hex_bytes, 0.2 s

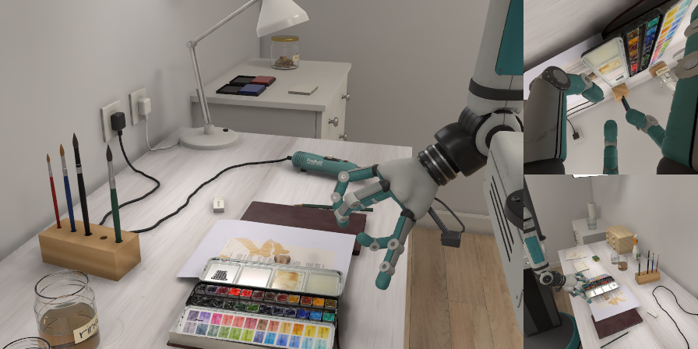R 132 398 742, -76 65 3, -65 -76 -2, 40, tips 0 -28 132, 113 -37 129, 16 23 133, -16 22 133, -113 -37 129. Camera 519, 0 38 92, 100 0 0

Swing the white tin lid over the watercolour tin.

8217277888238488FBBF3800800800800800800800800800800800800800800800
